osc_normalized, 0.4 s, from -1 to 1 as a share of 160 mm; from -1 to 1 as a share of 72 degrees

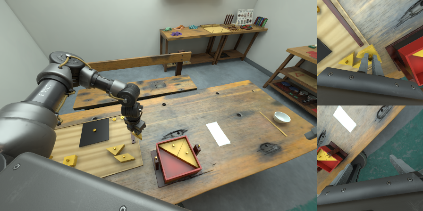R 433 -461 1209, 0 0 -100, 0 -100 0, 110. L 424 239 935, 0 1 -100, -28 -96 -1, 12. Base. Head 16 48. Camera 126 22 1553, 64 18 -74, 27 -96 0

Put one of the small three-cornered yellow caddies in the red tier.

[0.000, 0.000, 0.000, 0.000, 0.000, 0.000, -1.00, -0.206, -0.658, 0.239, -0.002, 0.001, -0.376, 1.00, 0.000, 0.000, 0.000, 0.000, 0.000]
